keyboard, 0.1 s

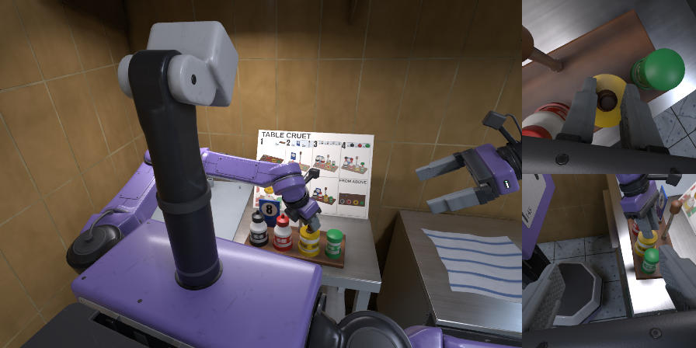R 322 308 476, -81 53 25, 24 -11 97, 94. L 129 534 658, 37 88 28, 58 1 -81, 26. Base. Camera 648, -2 48 87, 100 3 0

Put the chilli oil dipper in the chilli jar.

L> r18
